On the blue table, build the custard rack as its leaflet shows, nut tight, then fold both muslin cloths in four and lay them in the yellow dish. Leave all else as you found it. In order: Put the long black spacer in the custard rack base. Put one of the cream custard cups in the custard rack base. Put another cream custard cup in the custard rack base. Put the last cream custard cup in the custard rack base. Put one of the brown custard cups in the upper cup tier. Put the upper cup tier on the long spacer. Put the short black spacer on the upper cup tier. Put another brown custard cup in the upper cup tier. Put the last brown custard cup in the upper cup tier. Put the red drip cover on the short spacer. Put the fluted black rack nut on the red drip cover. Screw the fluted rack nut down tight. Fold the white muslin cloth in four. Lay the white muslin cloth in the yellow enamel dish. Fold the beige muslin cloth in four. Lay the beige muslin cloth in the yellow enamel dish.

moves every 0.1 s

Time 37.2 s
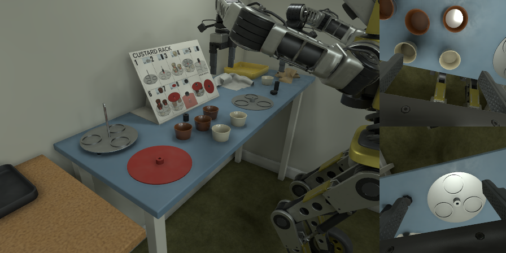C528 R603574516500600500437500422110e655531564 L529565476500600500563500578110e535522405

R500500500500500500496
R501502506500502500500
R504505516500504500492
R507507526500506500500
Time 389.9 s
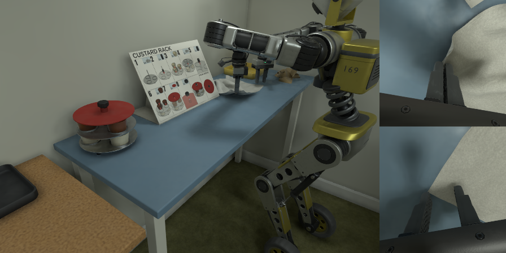C528 R601614591500600500404500472034e670549609 L558610543501600500515500599002e524535483

hold
hold
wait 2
R499501500
R499503500
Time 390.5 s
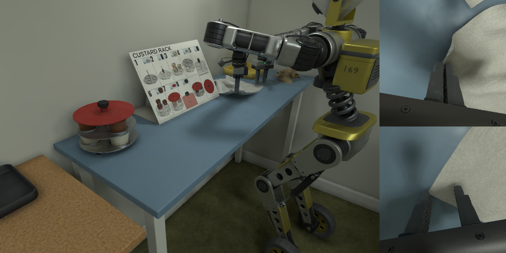C528 R600615591500600500404500472034e670550609 L558610543501600500515500599002e524535483

R500504500
R500504500
R500504500
R500504500
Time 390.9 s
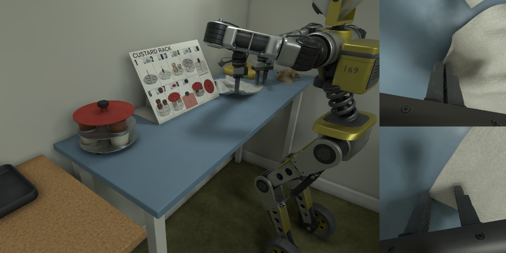C528 R600617591500600500404500472034e670550609 L558610543501600500515500599002e524535483

R500505500499501499500
R500505500
R500504500500500500500
R500504500
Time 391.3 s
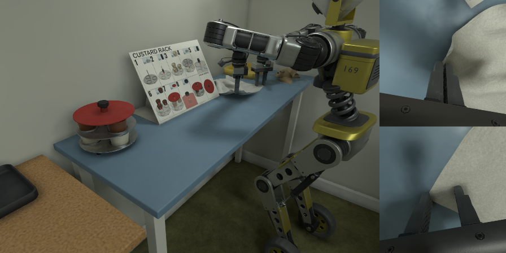C528 R600619591500600500404500473034e669551609 L558610543501600500515500599002e524535483

R500504500
R500503500
R500504500500500500497
R500500500
hold
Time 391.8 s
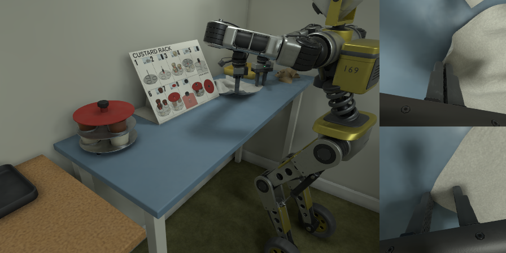C528 R600619591500600500404500473031e669552609 L558610543501600500515500599002e524535483

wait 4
R500501500
R500502500
hold
R500503500
R500503500500500500493
hold
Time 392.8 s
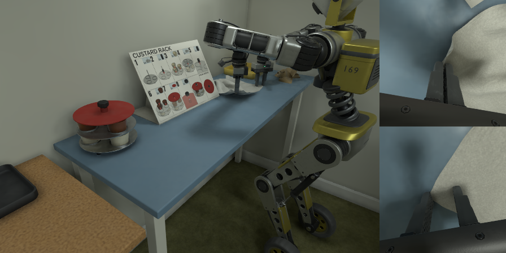C528 R600619591500600500404500473026e669552609 L558610543501600500515500599002e524535483

hold
hold
R500503500500500500492
hold
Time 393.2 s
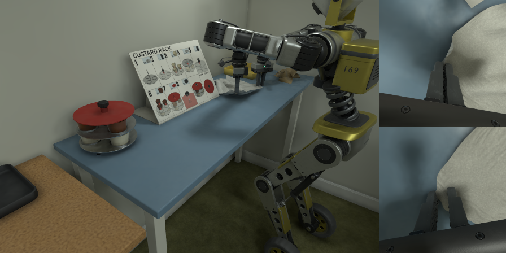C528 R600619591500600500404500473016e669552609 L558610543501600500515500599002e524535483

hold
hold
R501502500500500499493
hold
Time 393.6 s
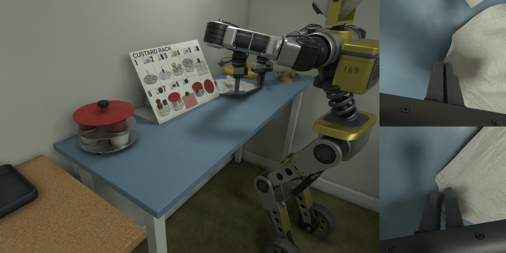C528 R600619591500600500404500473008e669552609 L558610543501600500515500599002e524535483

R500503500
hold
R501503500499500500495
hold
hold
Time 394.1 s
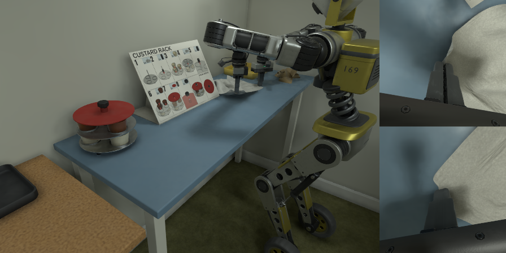C528 R600619591500600500404500473000e669552609 L558610543501600500515500599002e524535483

hold
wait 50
R500498500
R501495500500500500517
R500490500
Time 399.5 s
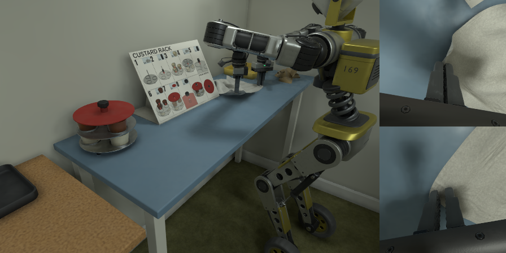C528 R600617591500600500404500473017e669551609 L558611543501600500515500599002e524535483

R500487500500500500526
R500487500
R500489500500500499509
R500492500
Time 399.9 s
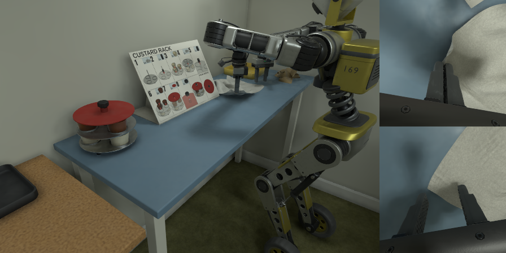C528 R600613591500600500404500473044e670549609 L558610543501600500515500599002e524535483

R500494500500500500500
hold
hold
hold
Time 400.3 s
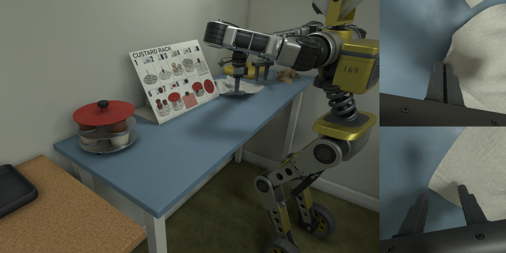C528 R600611591500600500404500473044e670548609 L558610543501600500515500599002e524535483

R498503500500500500503
R497506499500500500506
R496508498
R496508497501501500504
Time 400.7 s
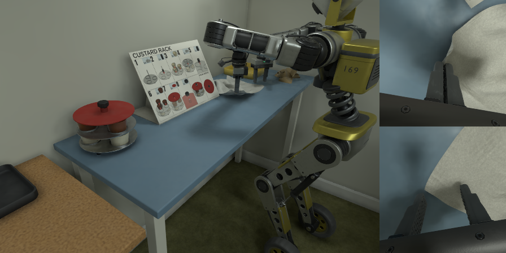C528 R599614591501600500404500473054e668549609 L558610543501600500515500599002e524535483

R497507497
R497507498
hold
hold
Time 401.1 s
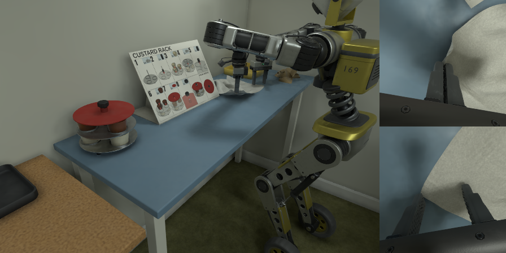C528 R598616590501600500404501474054e667551608 L558610543501600500515500599002e524535483

hold
R500501500
R500502500
R500503499500500501500
R500504499
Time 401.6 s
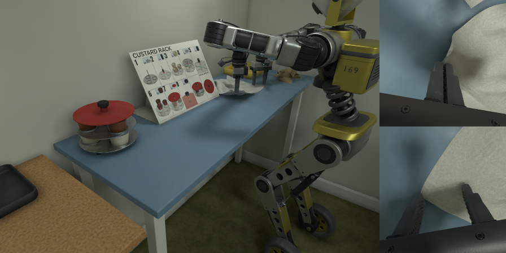C528 R598617590500600500404500474054e667551608 L558610543501600500515500599002e524535483

R501504500
R500504500
R500504500
R500504500
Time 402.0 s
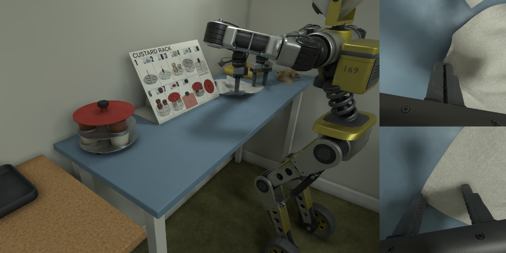C528 R598619590500600500404500474054e667552608 L558610543501600500515500599002e524535483

R500504500
R500504500
R500504500499500500500
R500500500
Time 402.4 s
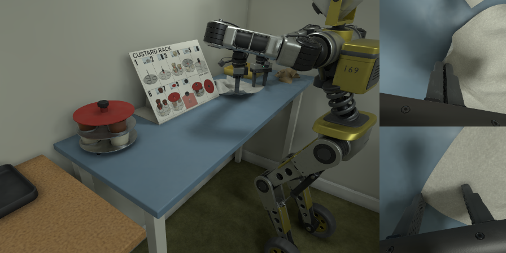C528 R598619590500600500404500474054e667552608 L558610543501600500515500599002e524535483

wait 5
R500501500
R500502500
hold
R500503500
hold
hold
R500503500500500500497
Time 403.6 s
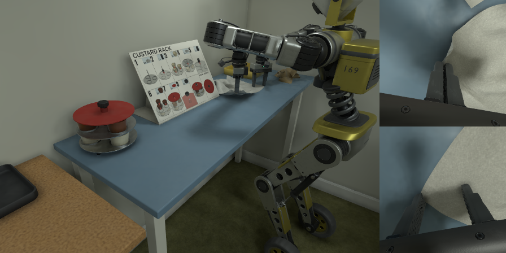C528 R598619590500600500404500474054e667552608 L558610543501600500515500599002e524535483

hold
hold
R500504500500500501497
R500503500
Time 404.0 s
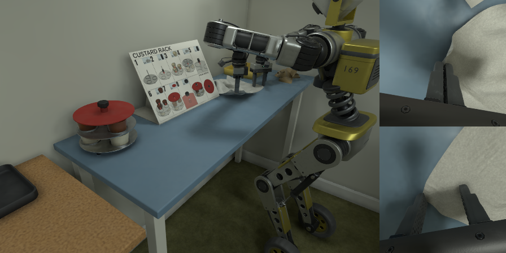C528 R598619590500600500404500474049e667552608 L558610543501600500515500599002e524535483

hold
R500503500499500500497
hold
hold
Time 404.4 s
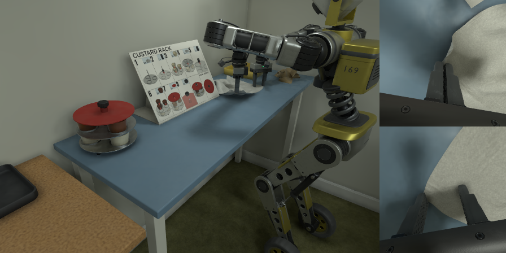C528 R598619590500600500404500474046e667552608 L558610543501600500515500599002e524535483

hold
R500503500500500500497
R500503500500500500509
hold
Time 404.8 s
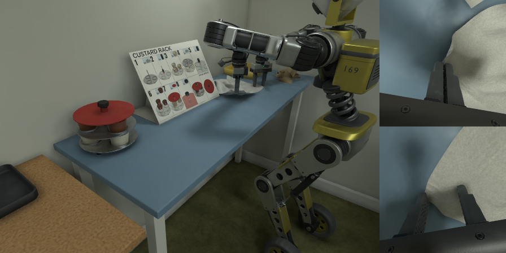C528 R598619590500600500403500474043e667552608 L558610543501600500515500599002e524535483

hold
R500503500500500501497
hold
hold
hold
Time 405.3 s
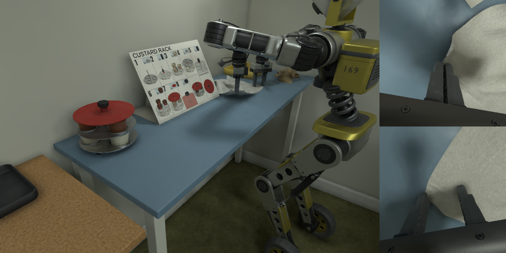C528 R598619590499600500403499474042e667552608 L558610543501600500515500599002e524535483

R500503500500500500497
R500504500500500500496
R500503500
R500503500500500500503
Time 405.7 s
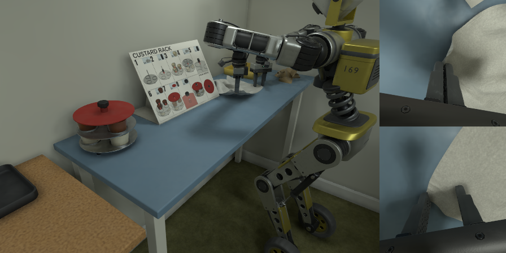C528 R598619590500600500403500474038e667552608 L558610543501600500515500599002e524535483

hold
R500503500499500500497
R500503500499500500494
hold
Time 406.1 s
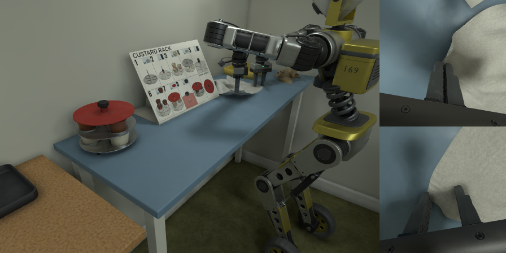C528 R598619590500600500403500474035e667552608 L558610543501600500515500599002e524535483

hold
hold
R500504500500500501497
hold
R500503500500500500500
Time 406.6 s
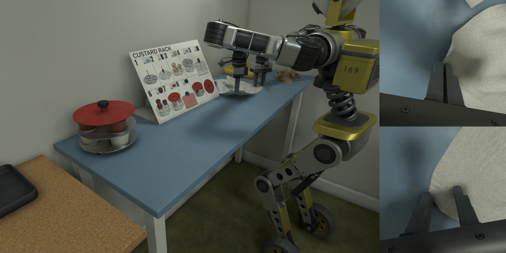C528 R598619590499600500403499474032e667552608 L558610543501600500515500599002e524535483

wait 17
R500504500
hold
R500503500
hold
hold
hold
hold
hold
hold
hold
hold
hold
hold
hold
hold
hold
hold
R500504500
hold
R500503500
hold
hold
hold
hold
hold
hold
hold
hold
hold
hold
R500504500500500500497
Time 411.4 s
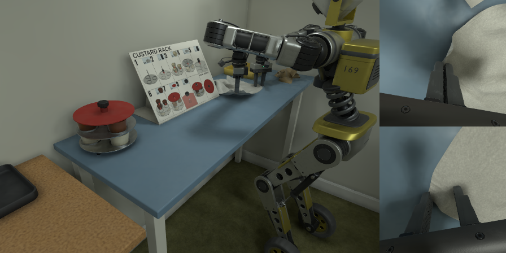C528 R598619590500600500403500474032e667552608 L558610543501600500515500599002e524535483

hold
R500503499500500500497
hold
R500503500499500501497
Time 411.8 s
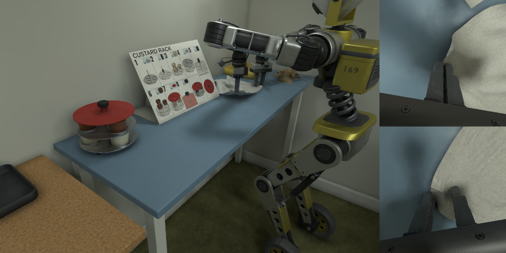C528 R598619590500600500403500474023e667552608 L558610543501600500515500599002e524535483

hold
R500503500500500500500
hold
R500504500500500500497
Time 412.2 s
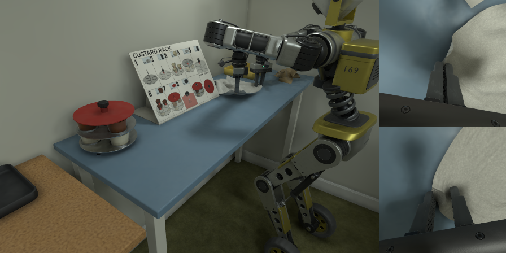C528 R598619590499600500403499474021e667552608 L558610543501600500515500599002e524535483

R500504500500500500509
hold
R500503500
R501503500500500500497
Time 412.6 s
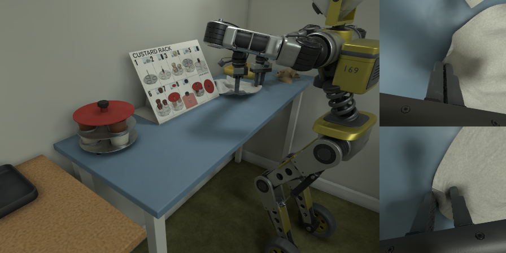C528 R598619590500600500403500474022e667552608 L558610543501600500515500599002e524535483

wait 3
R500504500
hold
R501503500499500500497
R501503500499500500496
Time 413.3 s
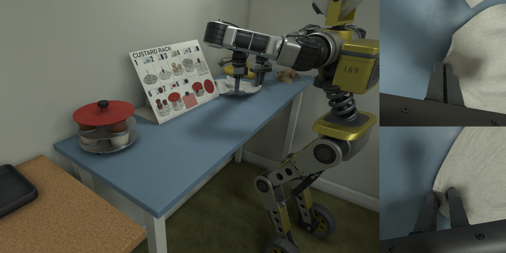C528 R598619590499600500403499474016e667552608 L558610543501600500515500599002e524535483

R500504500500500500500
R500503500500500500503
hold
R500504500500500500497
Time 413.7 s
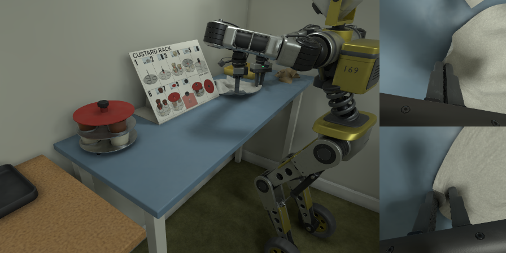C528 R598619590499600500403499474019e667552608 L558610543501600500515500599002e524535483

hold
hold
R501503500500500500497
hold
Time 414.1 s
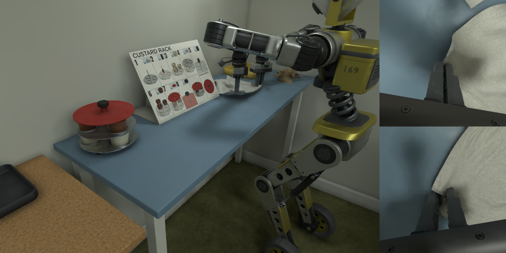C528 R598619590499600500403499474013e667552608 L558610543501600500515500599002e524535483

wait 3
R500504500
hold
hold
R500503500500500500497
hold
hold
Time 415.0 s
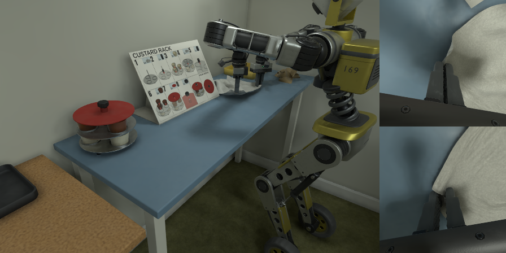C528 R598619590499600500403499474010e667552608 L558610543501600500515500599002e524535483

R501503499499500500497
hold
R501504500500500500505
hold
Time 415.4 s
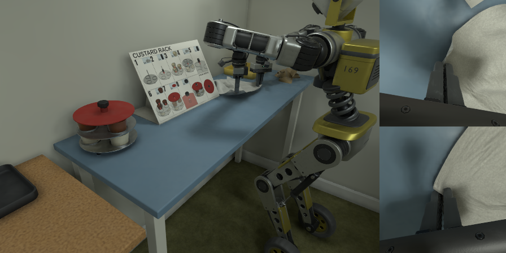C528 R598619590499600500403499474005e667553608 L558610543501600500515500599002e524535483

hold
R501503500500500499497
hold
hold
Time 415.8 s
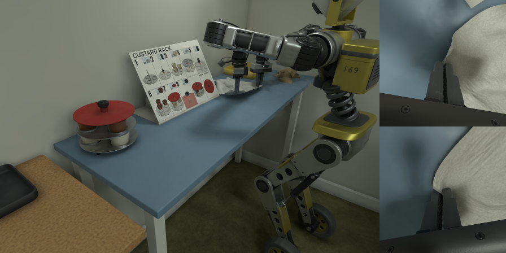C528 R598619590499600500403499474004e667552608 L558610543501600500515500599002e524535483

R500504500499500500504
R500504500499500500497
R501504500500500500497
hold
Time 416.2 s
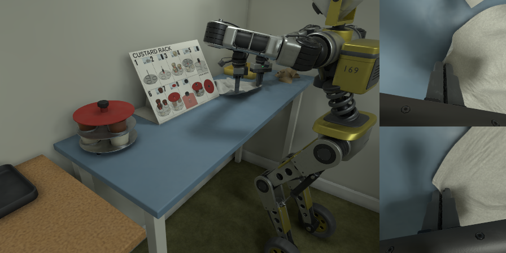C528 R598619590499600500403499474002e667553608 L558610543501600500515500599002e524535483

R501503500500500499505
R501503500500500499495
hold
R501504500
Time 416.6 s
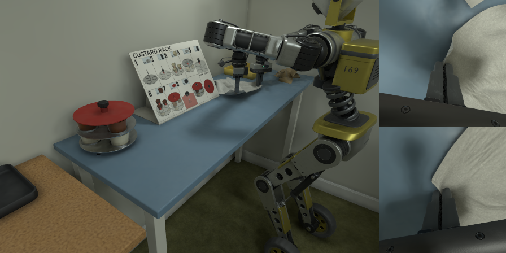C528 R598619590499600500403499474002e667552608 L558610543501600500515500599002e524535483

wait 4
R501503500
hold
hold
R501496500 L500494501
R501488501 L500486502500499500500
R499479502 L500480502
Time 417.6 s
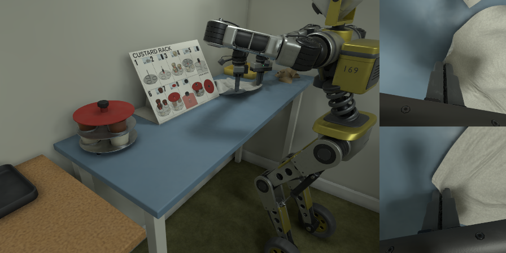C528 R598617590500600500403500474002e667551608 L558608544501600500515500599002e524534483

R499474502500499500500 L500477502500499500500
R499472502 L500475503500499501500
R500472502 L500475503500499501500
R500472503 L500475502500499500500
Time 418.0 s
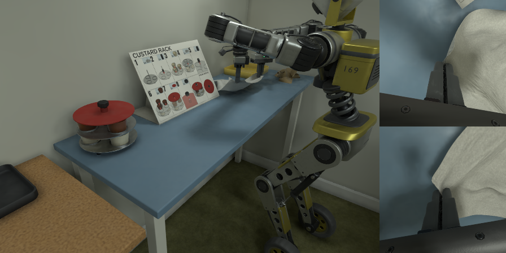C528 R598606591499600500404499473002e668546609 L558598545500600500513500599002e525529482

R499473503500500499500 L501475501500499500500
R499473502 L501475500500498500500
R500473500 L501476500e504486498
R500472500 L501476499500499500500
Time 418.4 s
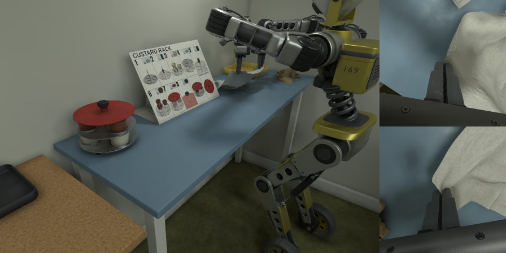C528 R598592592500600500404500474002e668541608 L558586545500600500511500599002e526524481

R501472500500501500500 L502475499500499500500
R501473499 L501475499
R501473499500501500500 L501475499499499500500
R501472499500501500500 L502475498500498500500
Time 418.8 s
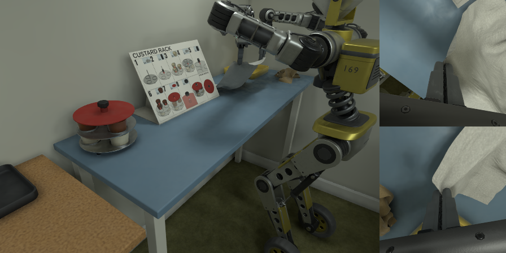C528 R598580592500600500403500475002e668535607 L559574545500600500509500600002e527519480

R501472499 L502476498500498500500
R501473499500501500500e499484496 L501475499
R501473499e500484496 L502475499500499500500
R502473499500501499500e501482495 L502475498
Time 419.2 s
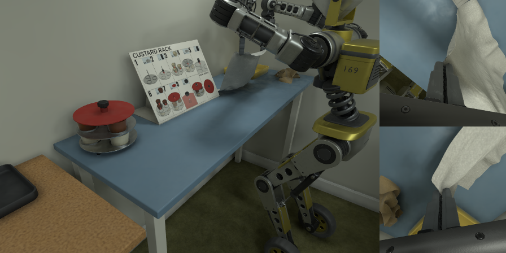C528 R599568591500600500403500476002e667529606 L560563544500600500507500600002e529515479

R501472499500501499500e500478493 L502476498500499500500
R501472499500501500500e500480493 L501476499500498500500
R501473498500501500500e501479492 L501475499
R501473499500501500500e501478491 L502475499499499500500
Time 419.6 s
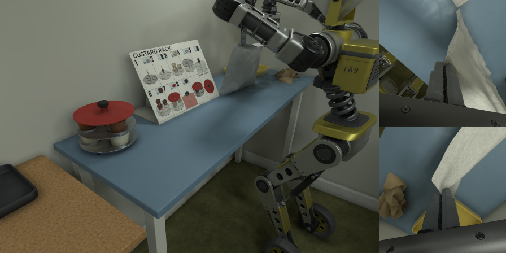C528 R599555591500600500403500477002e667520603 L560552543500600500505500600002e532511478

R501472499500501500500e501478490 L502475498500498500500
R501473499500501500500e502478489 L502475498
R501473499500502500500e502478488 L501476498500499500500
R501475499e501480487 L501478499
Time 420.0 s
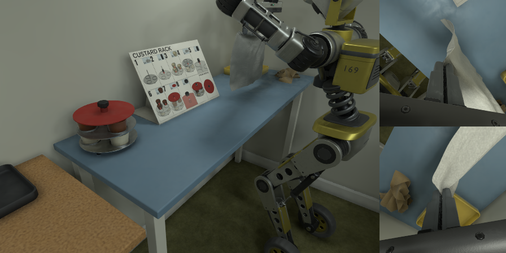C528 R600543590500600500402500480002e668510598 L561541542500600500503500600002e534506478

R501479499e501482488 L501481500500499500500
R501484499e501486490 L501486499e507490499
R501489500e501490493 L501490499500499501500e507490497
R500495500 Le504495499
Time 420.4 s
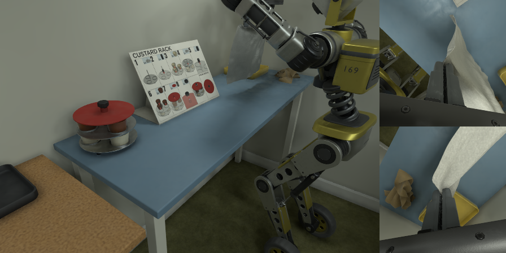C528 R600536590500600500402500480002e668503593 L562535542500600500502500600002e537502478

L500499500
hold
R500500500500501500500
hold
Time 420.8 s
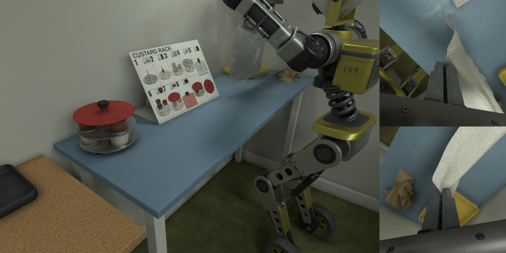C528 R600535590500600500402500480002e668503593 L562534542500600500502500600002e538502478

hold
hold
hold
hold
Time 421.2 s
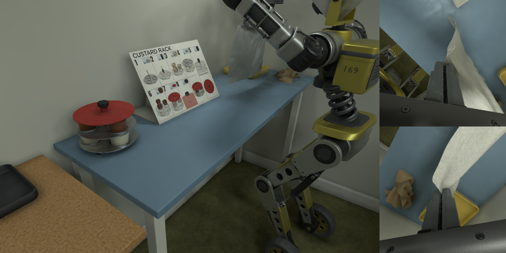C528 R600535590500600500402500481002e668503593 L562534542500600500502500600002e538502478

hold
hold
hold
hold
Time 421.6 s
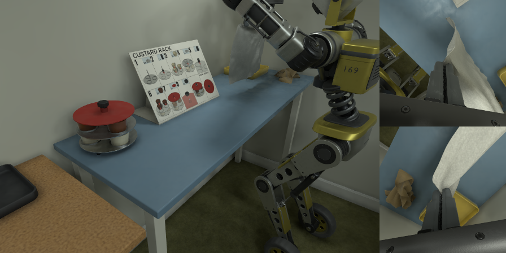C528 R600535590500600500402500481002e668503593 L562534542500600500502500600002e538502478

hold
hold
hold
hold
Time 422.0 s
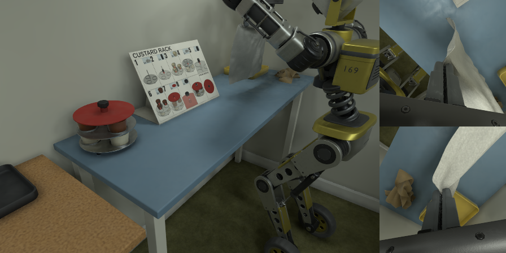C528 R600535590500600500402500481002e668503593 L562534542500600500502500600002e538502478

hold
hold
hold
hold
